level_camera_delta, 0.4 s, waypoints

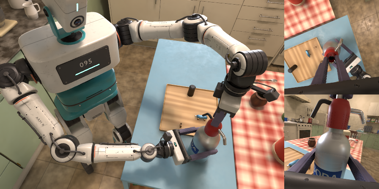R 273 727 346, 96 11 26, 26 0 -97, 96. L 259 565 345, 0 100 0, -43 0 -90, 24. Base. Camera 1677, 0 78 63, 100 0 0

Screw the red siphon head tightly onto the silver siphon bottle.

R500500499500500500490 L499501500500609501476 B500500500
